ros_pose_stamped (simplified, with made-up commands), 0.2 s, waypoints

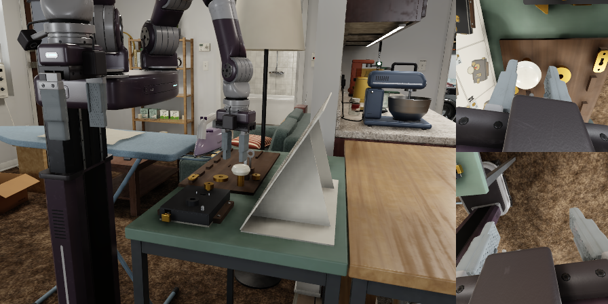R 189 -477 248, 1 1 -100, 0 -100 -1, 94. L 363 -61 103, -1 -1 -100, -96 29 1, 38. Base. Camera 532 -983 352, -19 95 -25, 98 20 1
right_pose: {position: {x: 0.1894, y: -0.4774, z: 0.2482}, orientation: {x: -1.000, y: -0.001, z: -0.004, w: 0.006}}
right_gripper: {position: 0.0940}
left_pose: {position: {x: 0.3634, y: -0.0613, z: 0.1027}, orientation: {x: 0.598, y: -0.802, z: 0.000, w: 0.006}}
left_gripper: {position: 0.0378}
base: {forward: 0.0000, left: 0.0000, turn_left: 0.000}

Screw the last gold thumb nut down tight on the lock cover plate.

right_pose: {position: {x: 0.1893, y: -0.4776, z: 0.2481}, orientation: {x: -1.000, y: -0.001, z: -0.003, w: 0.006}}
left_pose: {position: {x: 0.3779, y: -0.0369, z: 0.1023}, orientation: {x: 0.754, y: -0.657, z: 0.001, w: 0.001}}
base: {forward: 0.0001, left: 0.0000, turn_left: 0.000}
